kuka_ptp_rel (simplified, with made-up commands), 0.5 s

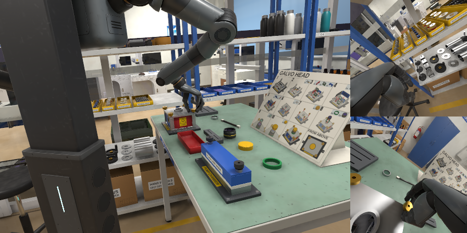R joints 32 60 -80 115 22 -93 143, 434 -274 107, -1 0 -100, 38 -93 -1, 25, tips 16 25 123, 25 67 125, 6 66 124, -14 42 56. L joints -39 49 -24 121 -19 -59 96, 301 375 88, 0 -1 -100, -71 -70 1, 12, tips 16 -32 123, 25 -61 124, 6 -61 125, -13 -40 67. Torso joints 860. Base. Camera -589 -522 377, 91 31 -28, 30 -95 -8

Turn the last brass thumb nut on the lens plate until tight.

R: PTP_REL {A1 2.52, A2 17.52, A3 -12.10, A4 1.01, A5 -28.95, A6 46.07, A7 -30.42}
R: GRIP(26.5)
R: SET_thumb({thumb_x 0.9, thumb_y 0.6, thumb_z 0.0})
R: SET_index({index_x 0.2, index_y 1.0, index_z 0.0})
R: SET_middle({middle_x 0.0, middle_y 1.8, middle_z 0.0})
R: SET_ring({ring_x 0.0, ring_y -1.8, ring_z 8.7})
L: PTP_REL {A1 0.16, A2 -0.08, A3 -0.08, A4 -0.31, A5 0.00, A6 0.15, A7 0.03}
SET_torso({t1 1.2})
